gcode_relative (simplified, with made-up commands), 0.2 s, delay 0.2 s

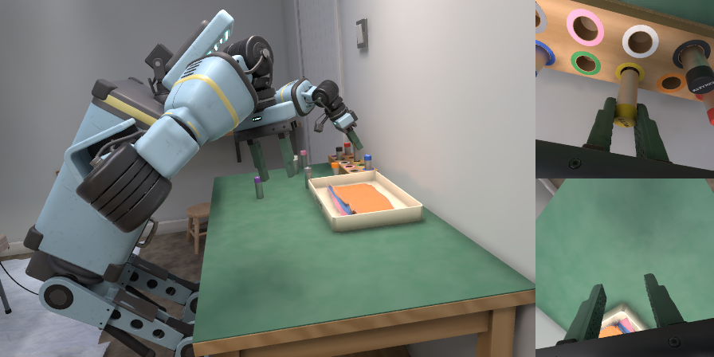R 398 -407 986, 14 -7 -99, -87 47 -16, 45. L 736 166 888, 48 1 -88, 0 100 1, 22. Base. Camera 331 -1109 1178, 7 96 -27, 99 -10 -11

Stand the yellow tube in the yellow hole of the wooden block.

T2 G91 G1 X0.3 Y0.1 Z-2.3 A0.0 B0.0 C0.0 S17.7
